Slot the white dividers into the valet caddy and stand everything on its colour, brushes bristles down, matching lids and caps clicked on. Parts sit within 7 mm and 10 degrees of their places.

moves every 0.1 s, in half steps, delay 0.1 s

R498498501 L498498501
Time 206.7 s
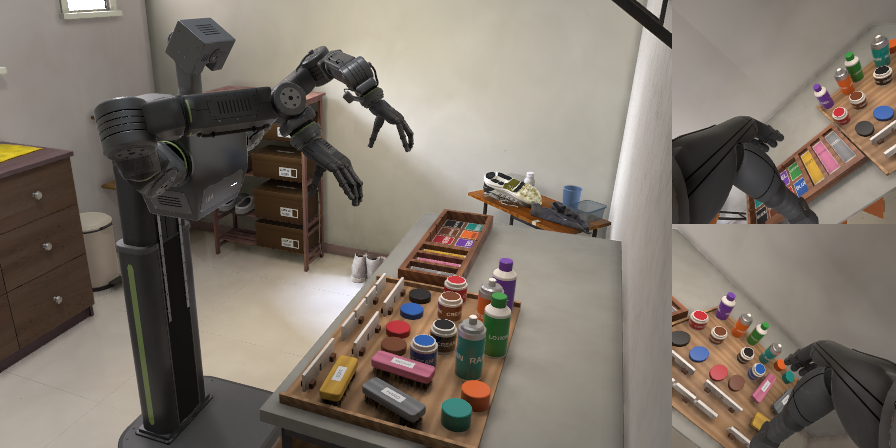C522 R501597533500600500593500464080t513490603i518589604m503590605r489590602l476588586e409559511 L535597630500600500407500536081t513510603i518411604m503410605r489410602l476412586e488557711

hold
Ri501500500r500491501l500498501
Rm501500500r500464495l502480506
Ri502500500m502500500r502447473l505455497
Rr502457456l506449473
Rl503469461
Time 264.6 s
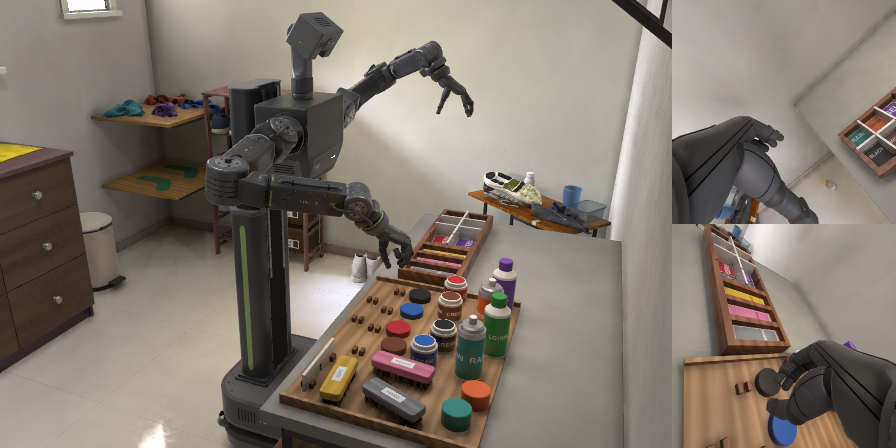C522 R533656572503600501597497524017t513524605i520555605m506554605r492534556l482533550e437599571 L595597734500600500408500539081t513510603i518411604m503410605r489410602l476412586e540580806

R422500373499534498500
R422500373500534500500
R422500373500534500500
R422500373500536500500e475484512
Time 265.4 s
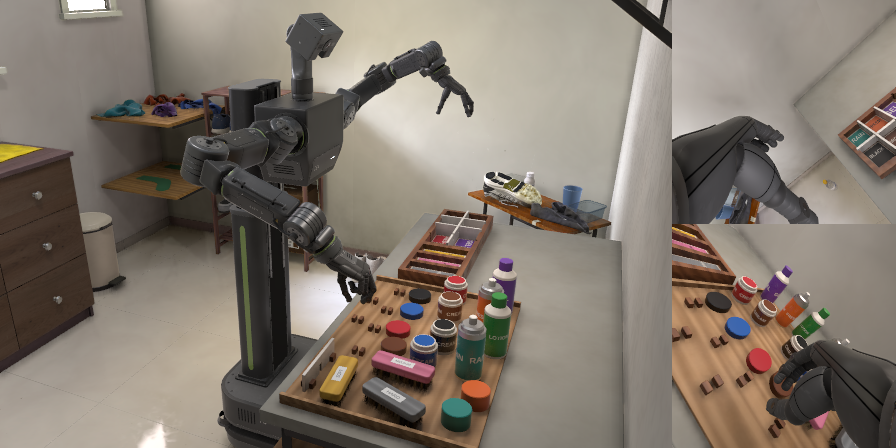C522 R509656531505600500599495486017t513524604i520555605m506554605r492534556l482533550e428592575 L595597734500600500408500539081t513510603i518411604m503410605r489410602l476412586e540580806

R427502384500540500500
R435502396499542498500
R445504411497534499500
R453506425498522501500
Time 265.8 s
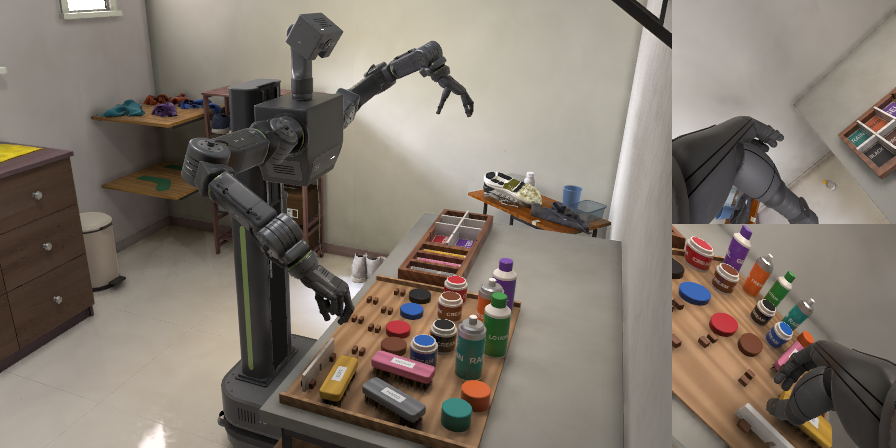C522 R498657513506600499593494465017t513524604i520555605m506554605r492534556l482533550e429593575 L595597734500600500408500539081t513510603i518411604m503410605r489410602l476412586e540580806

R463512440498512501500
R471518452
R479516470
R489510485
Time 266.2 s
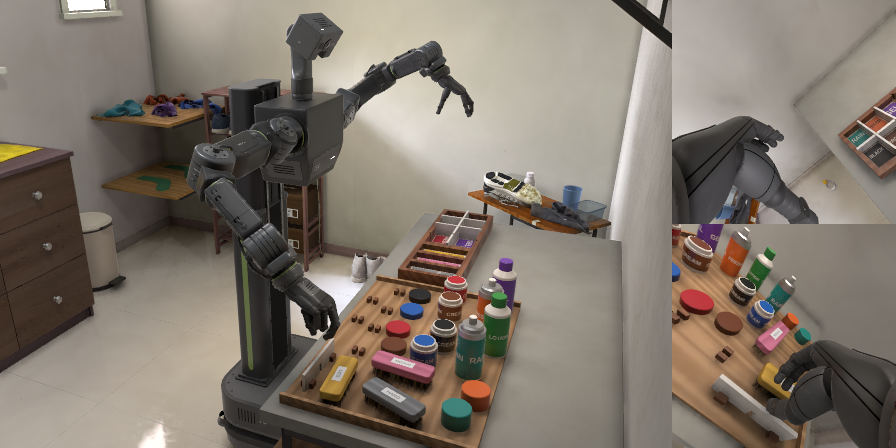C522 R493659504505600499592494460017t513524604i520555605m506554605r492534556l482533550e432597573 L595597734500600500408500539081t513510603i518411604m503410605r489410602l476412586e540580806

hold
hold
hold
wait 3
R502498504
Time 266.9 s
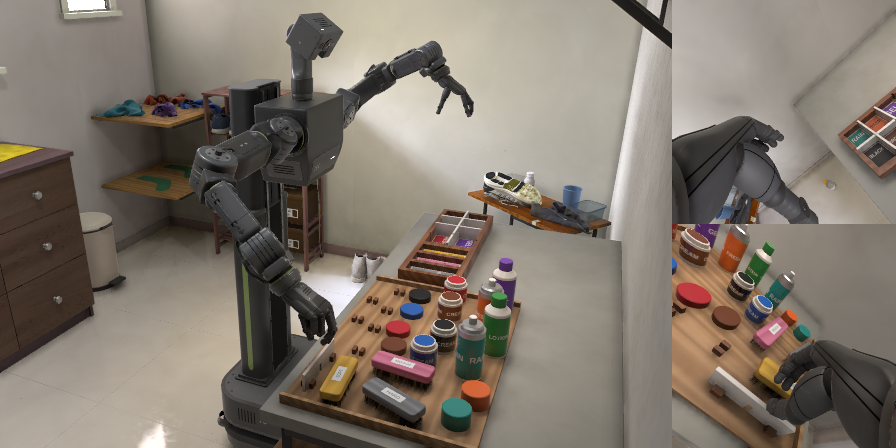C522 R492660503505600498592495460017t513524604i520555605m506554605r492534556l482533550e433597573 L595597734500600500408500539081t513510603i518411604m503410605r489410602l476412586e540580806

hold
hold
R499498503
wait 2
R497512504
R498528505
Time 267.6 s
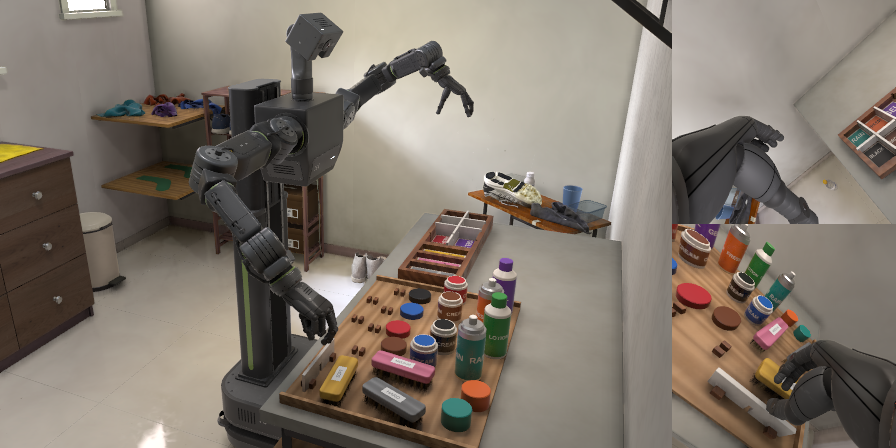C522 R493660503505600498592494460017t513524604i520555605m506554605r492534556l482533550e433597573 L595597734500600500408500539081t513510603i518411604m503410605r489410602l476412586e540580806

R500544504
R499552503498498501500
R498550501
R498544501t499503500i500498500m500498500
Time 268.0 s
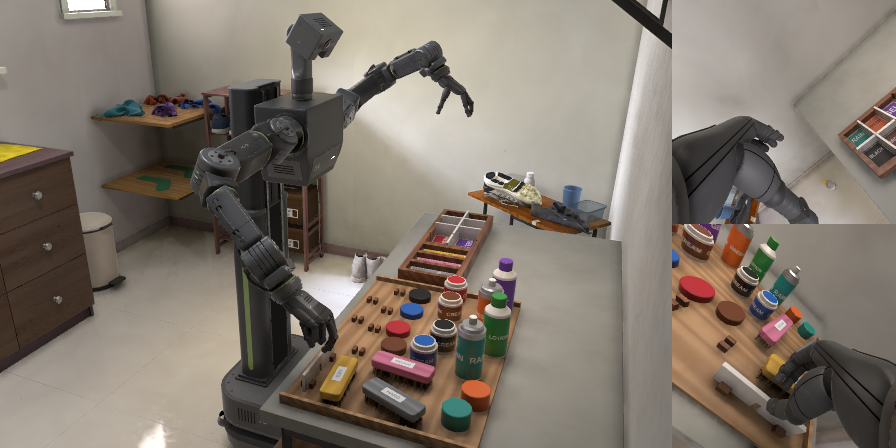C522 R493666504505600498592494460017t513524604i520555605m506554605r492534556l482533550e434599572 L595597734500600500408500539081t513510603i518411604m503410605r489410602l476412586e540580806

R499530503500500500500t499505500i500496500m500495500
R499518503
Rt500505500i500496500m500495500
Rt500505500i500496500m500495500
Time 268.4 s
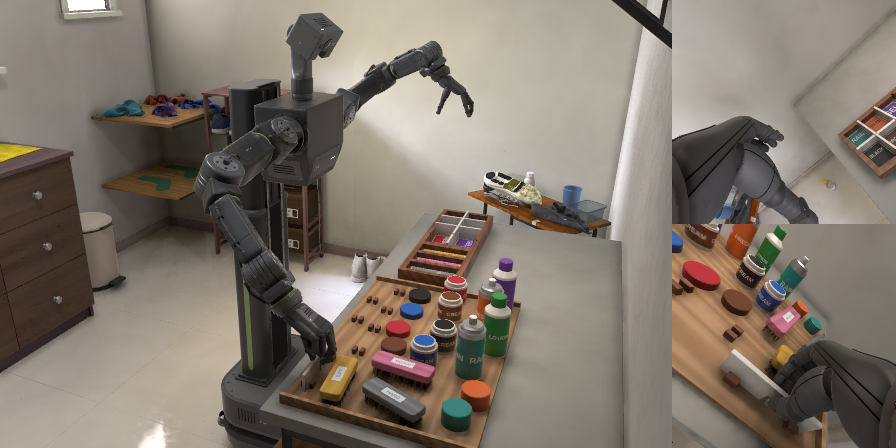C522 R493672504505600498592495461010t512528605i520552605m506551605r492534556l482533550e436601572 L595597734500600500408500539081t513510603i518411604m503410605r489410602l476412586e540580806

Rt500505500i500496500m500495500
R498498501t500500499i500496500m499500500
Rt500500499
Rt501508498i500498499m500496498
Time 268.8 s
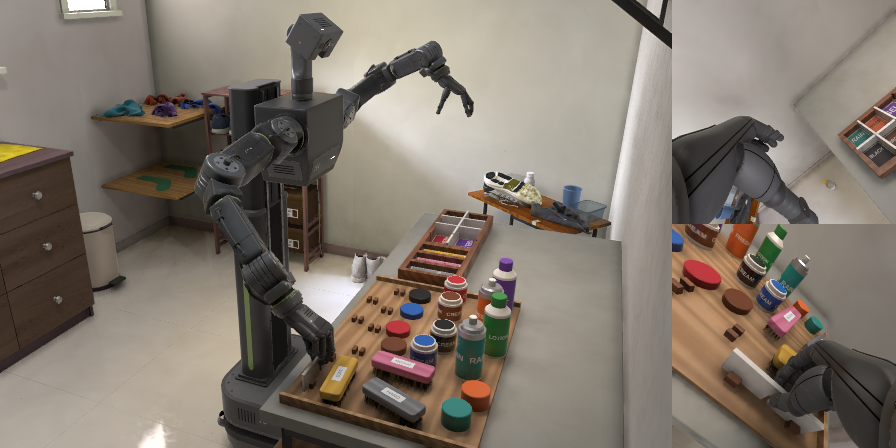C522 R493672504505600498592495461004t512531605i520548605m506547606r492534556l482533550e436601572 L595597734500600500408500539081t513510603i518411604m503410605r489410602l476412586e540580806

Rt502514496i499497498m500493497r500500498l500500498
Rt502518494i499495498m500492497
R499498503t502516494i499494497r500500497l501500498
Rt501515494i499493497m499491496l501500498
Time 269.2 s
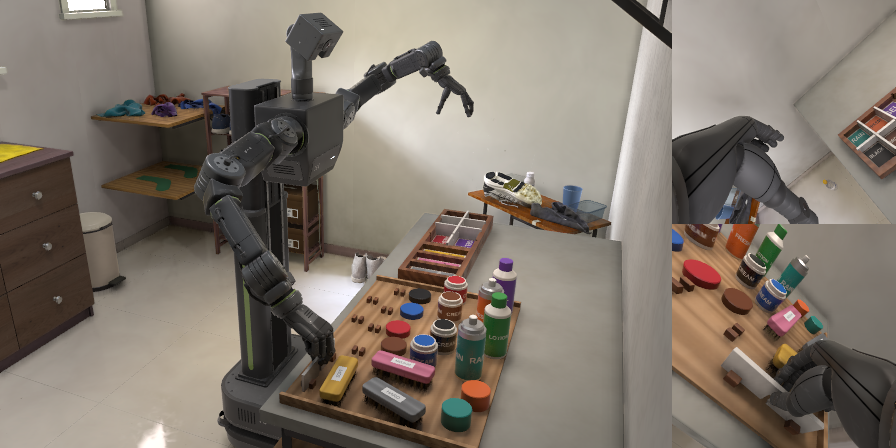C522 R493672504505600498592495461002t513533604i520548605m506547605r492534554l482533549e436601572 L595597734500600500408500539081t513510603i518411604m503410605r489410602l476412586e540580806

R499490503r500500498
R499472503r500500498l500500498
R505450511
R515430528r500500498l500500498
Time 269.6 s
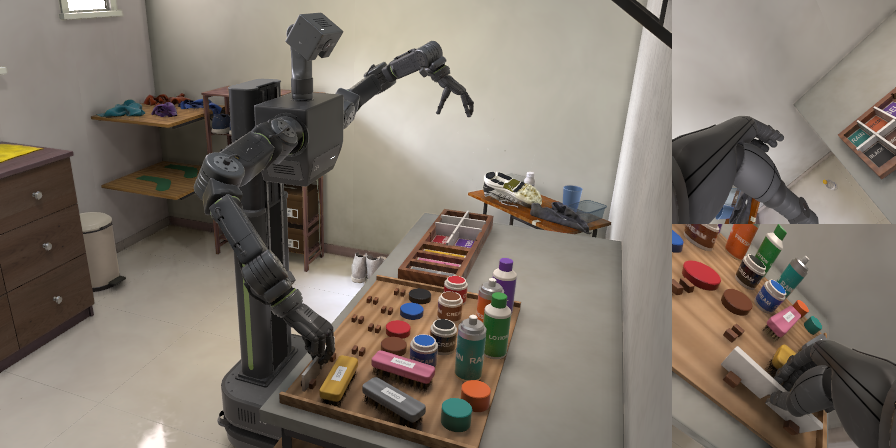C522 R493670504505600498592495461001t513533604i520547605m505547606r492534551l483533546e435600572 L595597734500600500408500539081t513510603i518411604m503410605r489410602l476412586e540580806

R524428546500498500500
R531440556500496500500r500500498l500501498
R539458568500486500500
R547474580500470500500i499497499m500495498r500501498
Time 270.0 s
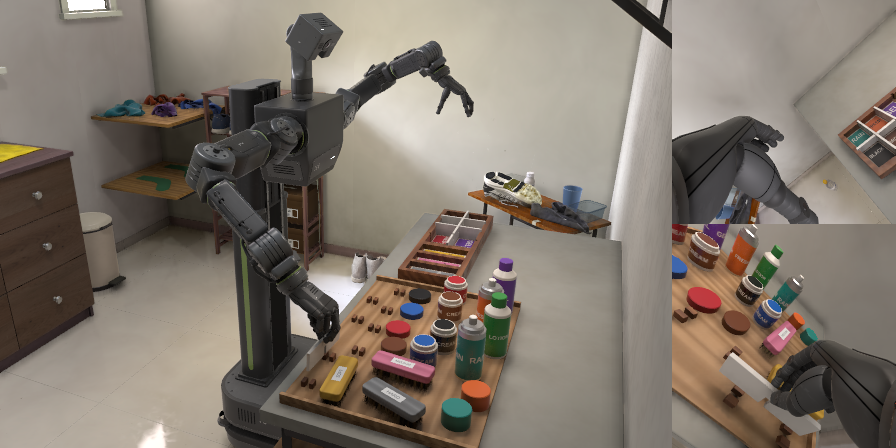C522 R496661509505600498592495461000t513538603i520545604m505544604r492533550l482533544e430595574 L595597734500600500408500539081t513510603i518411604m503410605r489410602l476412586e540580806

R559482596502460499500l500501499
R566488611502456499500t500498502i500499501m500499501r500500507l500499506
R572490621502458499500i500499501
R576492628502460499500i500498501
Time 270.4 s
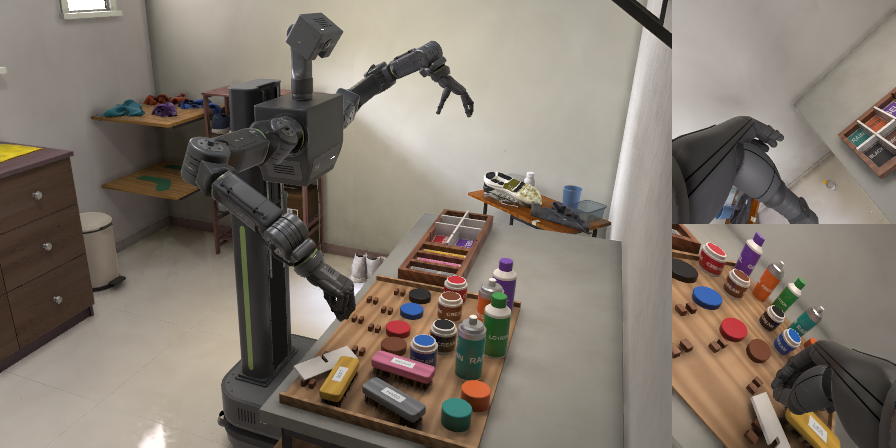C522 R506657525505600499598495481000t513537604i520545605m506543605r492533552l482533546e428592575 L595597734500600500408500539081t513510603i518411604m503410605r489410602l476412586e540580806

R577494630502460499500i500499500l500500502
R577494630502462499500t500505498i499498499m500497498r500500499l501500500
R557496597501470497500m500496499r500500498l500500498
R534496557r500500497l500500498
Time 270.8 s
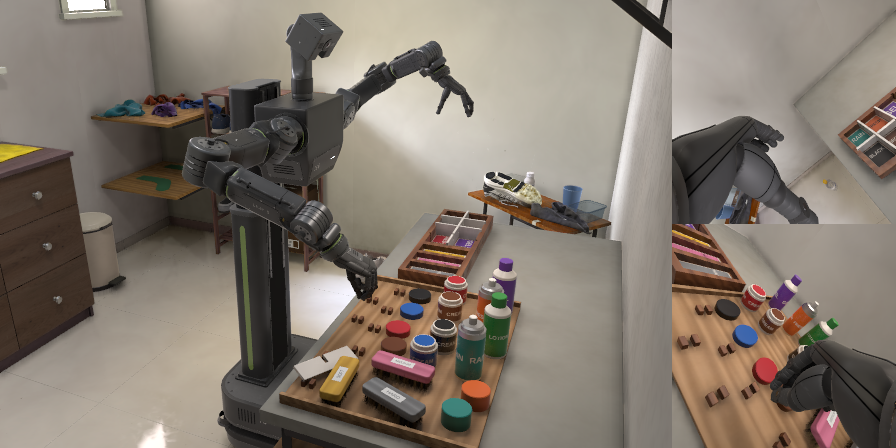C522 R518656545505600500600495502000t513537604i520544605m505543605r492534555l482533549e430593574 L595597734500600500408500539081t513510603i518411604m503410605r489410602l476412586e540580806

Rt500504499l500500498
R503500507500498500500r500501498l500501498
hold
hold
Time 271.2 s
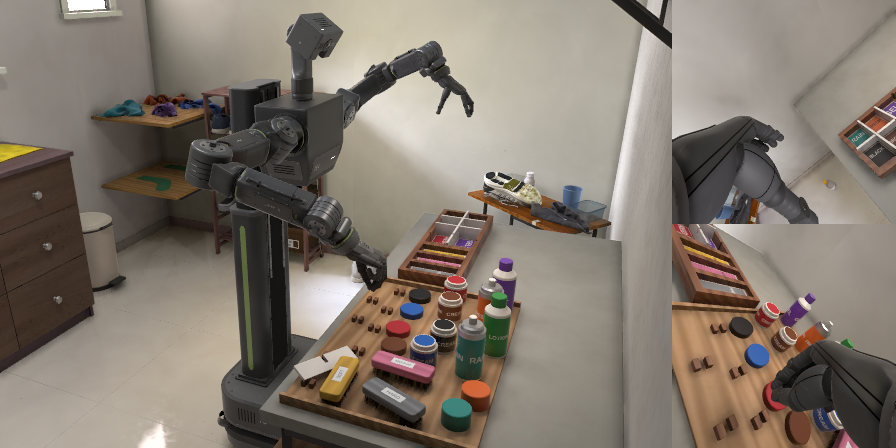C522 R521656550506600500600494507000t513537604i519545605m506542606r492534552l482533547e430594574 L595597734500600500408500539081t513510603i518411604m503410605r489410602l476412586e540580806

hold
R497496499
R492486493t500501499i500501500m500501499
R486476480500502500500t499490500i501509501m500511500r500500501l500500501
